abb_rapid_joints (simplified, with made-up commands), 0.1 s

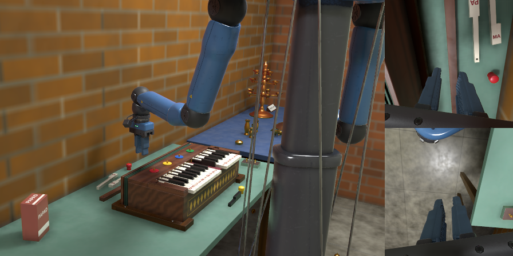R joints -10 -3 114 0 -112 24, 404 -159 186, 0 0 -100, 24 97 0, 15. L joints 38 13 84 0 -99 -83, 421 483 125, -1 -2 -100, 70 71 -2, 26. Torso joints 785. Base. Camera -1197 371 677, 96 -5 -27, -4 -100 4
T_ROB_R: MoveAbsJ [-9.9,-2.6,114.5,0.0,-111.9,24.1], v10, fine, tool0;
T_ROB_R: g_MoveTo 14.9;
T_ROB_L: MoveAbsJ [38.4,13.1,84.2,0.5,-98.7,-83.2], v10, fine, tool0;
T_ROB_L: g_MoveTo 26.1;
Set_torso [785.3];
Set_base [0.0,0.0,0.0];

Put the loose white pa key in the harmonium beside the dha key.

T_ROB_R: MoveAbsJ [-9.9,-2.5,114.4,0.0,-111.9,24.1], v10, fine, tool0;
T_ROB_L: MoveAbsJ [40.1,17.5,73.4,0.1,-91.4,-76.4], v500, fine, tool0;
